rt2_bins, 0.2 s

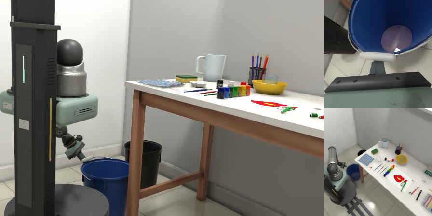R 415 189 255, 38 -48 -79, -92 -15 -36, 0. Base. Camera -1049 -941 974, 88 42 -21, 44 -89 8

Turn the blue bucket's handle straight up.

0 128 122 151 128 128 128 255 128 128 128
